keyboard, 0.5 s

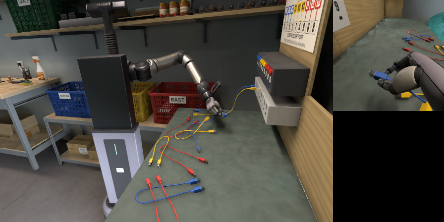R 259 419 898, 64 67 -37, -50 0 -87, 2, tips 13 28 104, 13 49 105, 6 37 53, -8 35 47. Base. Camera 521, -3 39 92, 100 7 0

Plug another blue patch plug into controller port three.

> x2
